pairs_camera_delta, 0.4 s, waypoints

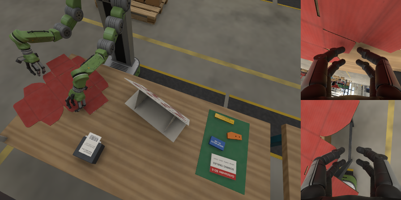R -838 -204 1072, 0 78 63, -95 -20 25, 27, tips 18 -22 146, 18 22 147, -18 22 147, -18 -22 146. L -495 48 942, -40 73 55, 87 49 -2, 28, tips 18 22 147, 18 -22 147, -18 -22 147, -18 22 147. Base. Camera 1716, 4 -45 -89

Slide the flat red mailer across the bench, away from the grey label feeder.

R: position x=+0 y=+0 z=+0 thumb thumb_x=+0 thumb_y=+0 thumb_z=+1 index index_x=+0 index_y=+0 index_z=+0 middle middle_x=+0 middle_y=+0 middle_z=+0 ring ring_x=+0 ring_y=+0 ring_z=+1 | L: position x=-1 y=+0 z=+5 rotation rx=-4.4 ry=-1.6 rz=+0.6 grip=+1 index index_x=+0 index_y=+0 index_z=+0 middle middle_x=+0 middle_y=+0 middle_z=+0 ring ring_x=+0 ring_y=+0 ring_z=+0 | base forward=+0 left=+0 turn_left=+0.0
